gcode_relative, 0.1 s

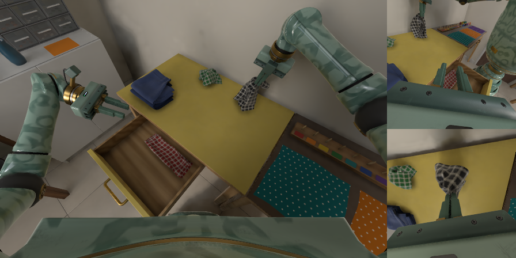R 622 -261 918, 15 11 -98, -54 -82 -17, 2. L 459 230 936, -16 -93 -34, -99 17 -1, 25. Base. Head 0 58. Camera 157 0 1304, 53 0 -85, 0 -100 0

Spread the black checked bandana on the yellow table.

T1 G91 G1 X-3.1 Y3.1 Z14.8 A1.2 B-1.8 C2.3 S0.0
